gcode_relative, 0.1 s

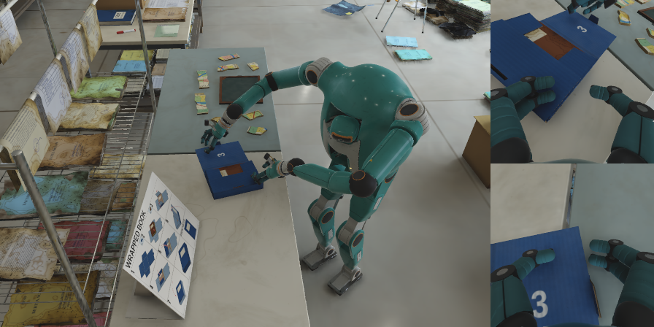R 479 -513 15, 60 -26 -76, -46 -88 -6, 46, tips 0 -33 130, 12 31 130, -12 30 130. L 411 -188 52, 12 -81 -57, -96 -25 15, 47, tips 0 33 129, 12 -31 130, -12 -31 131. Base. Camera 1323 889 1277, -47 -60 -64, -79 62 -1

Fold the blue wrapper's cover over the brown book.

T1 G91 G1 X0.1 Y0.9 Z-1.7 A0.0 B0.0 C0.0 S45.9
T2 G91 G1 X0.0 Y0.0 Z0.0 A0.0 B0.0 C0.0 S51.5
